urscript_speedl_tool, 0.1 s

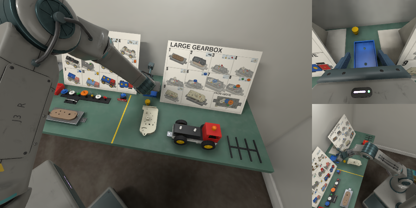R -5 514 585, 12 69 72, 99 0 -16, 85. Camera 550, 3 75 66, 100 -5 0

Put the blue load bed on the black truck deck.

speedl(in_tool([-0.024, -0.003, 0.061, 0.00, 0.00, 0.00]), a=5)
rq_move(57)
